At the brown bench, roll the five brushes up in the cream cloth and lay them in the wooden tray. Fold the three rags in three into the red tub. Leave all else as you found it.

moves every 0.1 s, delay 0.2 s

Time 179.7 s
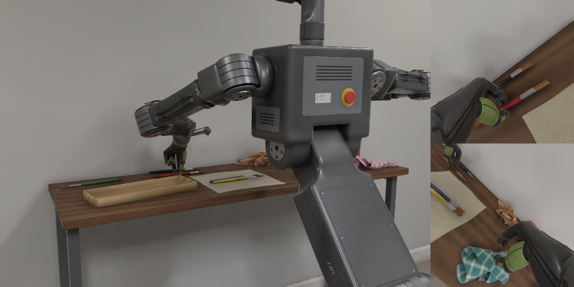C509 R594564639500600500441500581025t515527624i524566626m507567625r490540566l479539560e682508594 L470593641500600500544500410008t515466624i524443626m507442625r490460559l479460554e458532546

L500479498r500499498l500499498
L504476497
L512479493
L520483490m499506497r499498499
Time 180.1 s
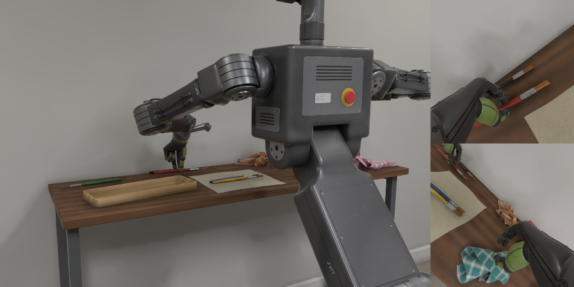C509 R594564639500600500441500581025t515527624i524566626m507567625r490540566l479539560e682508594 L470587641500600500544500410008t515466624i524443626m507442625r490459557l478459552e456529546

L528489487
L533494484
L535497483e502502502
L535497484
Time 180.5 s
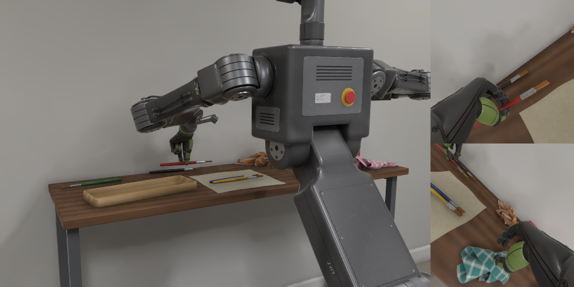C509 R594564639500600500441500581025t515527624i524566626m507567625r490540566l479539560e682508594 L480581637500600501544501410008t515466624i524443626m506442625r490457556l478458551e455529545

L535497484
L535497483
L535497483
L535497483
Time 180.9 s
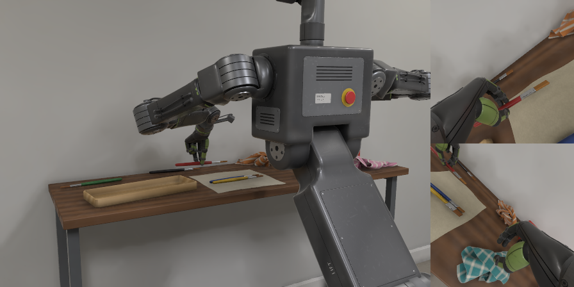C509 R594564639500600500441500581025t515527624i524566626m507567625r490540566l479539560e682508594 L495580630500600501544500410008t515466624i524443626m506442625r490457556l478458551e458531547

L535497484500499500500e512505511
L535499484e513504512
L534503484499499500500
L531507485
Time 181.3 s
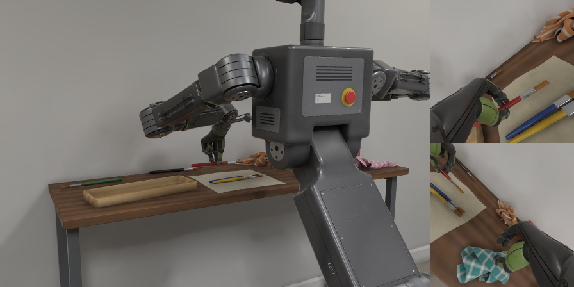C509 R594564639500600500441500581025t515527624i524566626m507567625r490540566l479539560e681508594 L511579623500600501545501410008t515466624i524443626m506442625r490457556l478458551e463533551

L527509488500499500500
L522509491
L516508493500499500500
L510506494
